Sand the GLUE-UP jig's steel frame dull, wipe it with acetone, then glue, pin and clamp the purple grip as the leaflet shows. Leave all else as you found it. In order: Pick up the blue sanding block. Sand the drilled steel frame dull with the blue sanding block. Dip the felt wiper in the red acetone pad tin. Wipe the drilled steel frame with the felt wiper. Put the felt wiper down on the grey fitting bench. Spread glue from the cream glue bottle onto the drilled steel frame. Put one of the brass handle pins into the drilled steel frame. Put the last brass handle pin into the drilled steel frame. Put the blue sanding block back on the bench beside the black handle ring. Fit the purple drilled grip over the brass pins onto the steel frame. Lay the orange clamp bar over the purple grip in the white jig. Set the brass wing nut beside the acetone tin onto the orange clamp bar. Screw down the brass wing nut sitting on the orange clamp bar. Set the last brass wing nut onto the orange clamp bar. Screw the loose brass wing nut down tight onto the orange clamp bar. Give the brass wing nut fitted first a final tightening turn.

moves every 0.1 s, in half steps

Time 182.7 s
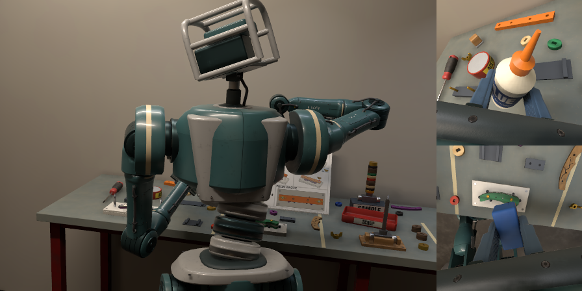C513 R553596603500600500598500518029e627544592 L473629645475550583583555492040e453635541

L528522506500450428500e534492534
L532526506500452428500e520492535
L528532506499460442500e507494524
L516540503498476464500e500498506
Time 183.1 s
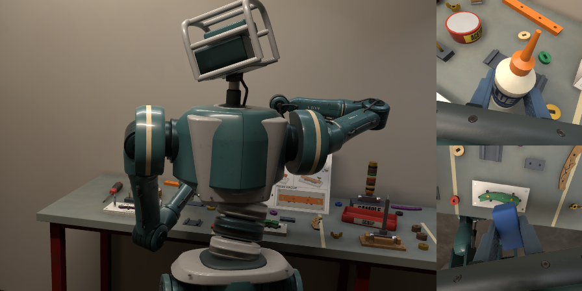C513 R553596603500600500598500518029e627544592 L479635646475562574596508526040e458634547

L508544500499490482500e490502495
L502538500500496494500e489502491
L500526500
L500512498
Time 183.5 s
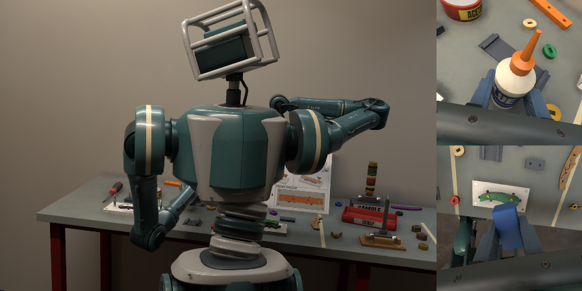C513 R553596603500600500598500518029e627544592 L480643646476564573595500532040e457634546

hold
hold
hold
L500500502500500500530
hold
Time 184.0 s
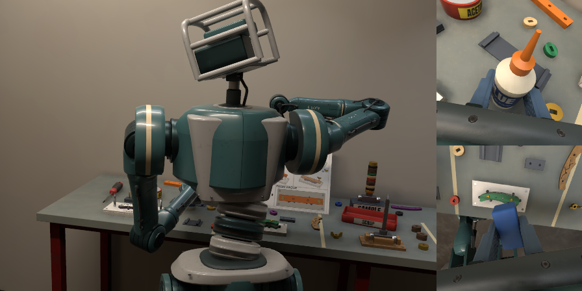C513 R553596603500600500598500518029e628544592 L480644646476564573595500531040e457634546

L500498500
hold
hold
hold
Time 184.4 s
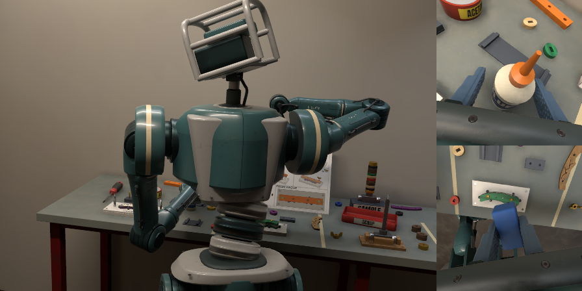C513 R553596603500600500598500518029e628544592 L480643646476564573595500531070e457634546

hold
hold
L507476478
L515450457e498502494
L515438449e498502498
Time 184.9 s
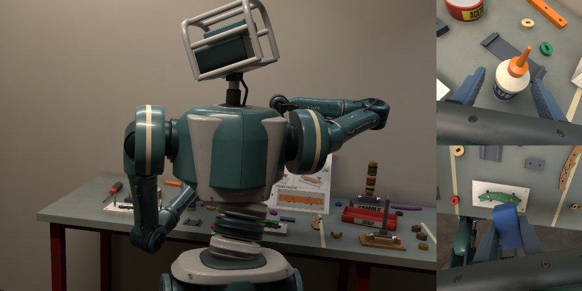C513 R553596603500600500598500518029e628544592 L482638641476564573595500531070e457634545

L513438449e498500506
L513440449e502498508
L505442454496502500460e497494516
L471464482482508499460e482490529
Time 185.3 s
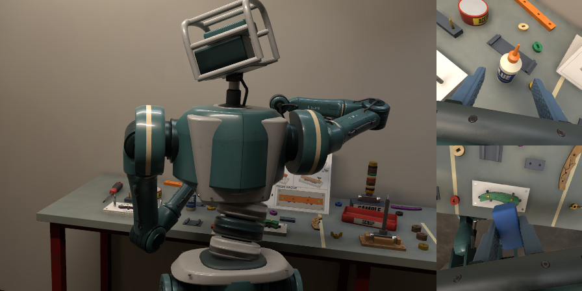C513 R553596603500600500598500518029e628544592 L484625630477565572595500530069e457634546

L431490512470514498460e468486540
L408510535464518500464
L401518542462520500500
L399520546460520498500
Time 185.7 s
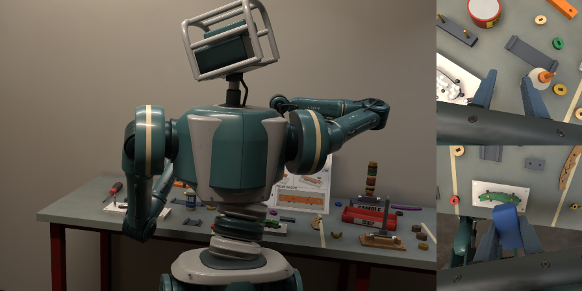C513 R553596603500600500598500518029e628544592 L466625636486582555598505517033e448630556

L401520544460520498500
L399518544462520498500
L397518544462520498500
L397518544460520500500
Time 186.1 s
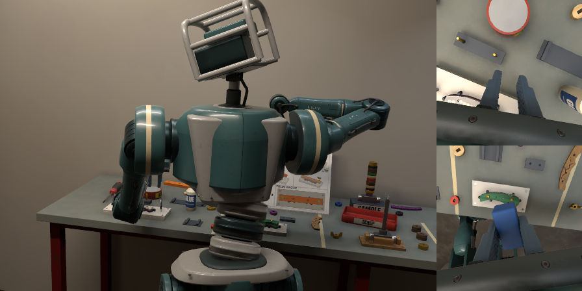C513 R553596603500600500598500518029e628544592 L443629646496596529600504500024e437620569

L399516544462520500500
L405514540466518500500
L418512535470516500500
L449508521482510501500
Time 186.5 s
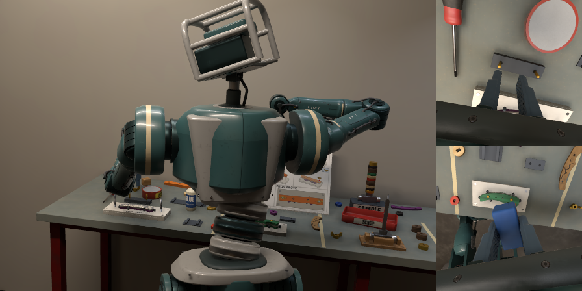C513 R553596603500600500598500518029e628544592 L423632654500600502599500485024e428603583

L482504507494502502500
L498502500
hold
hold
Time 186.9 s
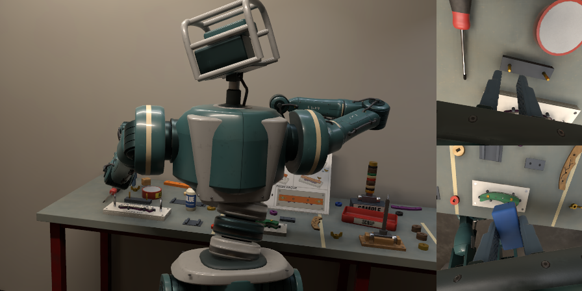C513 R553596603500600500598500518029e628544592 L421633655500600500599500484024e428601584

hold
hold
L500502500
hold
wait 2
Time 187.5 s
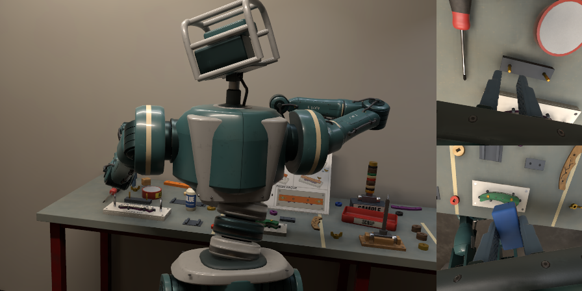C513 R553596603500600500598500518029e628544592 L421633655500600500599500484024e428601584

L500520498
L500538498
L500544498
L500536500
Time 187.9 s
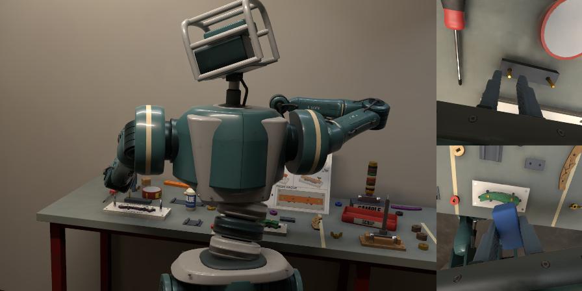C513 R553596603500600500598500518029e628544592 L420640655500600500599500484024e428603583

L500520500
hold
hold
L500500500500500500476
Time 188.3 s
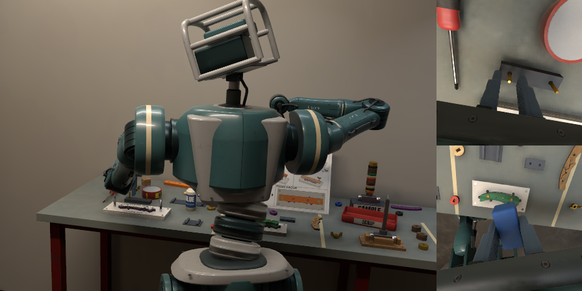C513 R553596603500600500598500518029e628544592 L421642655500600500599500484024e428604582

hold
hold
hold
hold
